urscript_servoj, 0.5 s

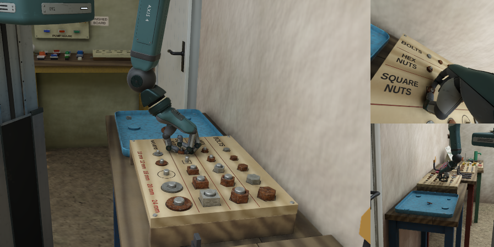R joints -7 76 114 -46 0, 486 65 71, 0 0 -100, 99 11 0, 5, tips 18 32 106, 19 60 108, 6 44 65. Torso joints 906. Base. Camera 817 -826 486, -32 89 -32, 93 36 5
servoj([-0.1147, 1.3249, 1.9814, -0.8094, 0.0046])
rq_move(243)
set_thumb([0.018, 0.032, 0.106])
set_index([0.019, 0.060, 0.108])
set_middle([0.006, 0.044, 0.065])
set_torso([0.906])
set_base([0.000, 0.000, 0.0000])

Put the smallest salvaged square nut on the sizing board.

servoj([-0.1407, 1.3223, 1.9860, -0.8346, -0.3482])
rq_move(252)
set_thumb([0.017, 0.034, 0.105])
set_index([0.019, 0.055, 0.105])
set_middle([0.006, 0.045, 0.064])
set_base([0.000, 0.000, 0.0001])
